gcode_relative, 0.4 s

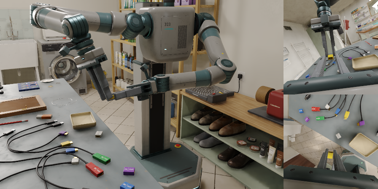R 467 -536 142, 23 29 -93, -91 -27 -31, 21. L 462 -506 132, 28 -96 0, -91 -27 -31, 40. Camera 1269 -809 418, -84 44 -31, 46 89 -1

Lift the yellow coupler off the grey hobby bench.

T1 G91 G1 X0.1 Y0.1 Z0.0 A0.0 B0.0 C0.0 S0.0
T2 G91 G1 X0.5 Y-0.6 Z-0.6 A0.0 B0.0 C0.0 S0.4
